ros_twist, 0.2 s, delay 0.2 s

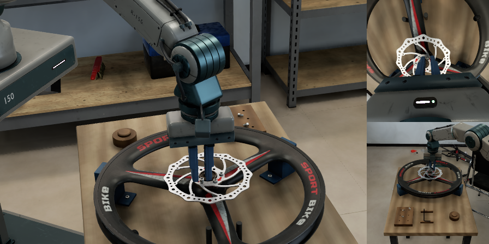R 719 -202 116, 0 0 -100, -84 -54 1, 13. Camera 1099 -1018 745, -39 77 -50, 90 42 -5

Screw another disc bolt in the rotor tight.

twist: {linear: {x: 0.000, y: -0.002, z: -0.012}, angular: {x: 0.00, y: 0.00, z: 0.00}}
gripper: {position: 0.013}
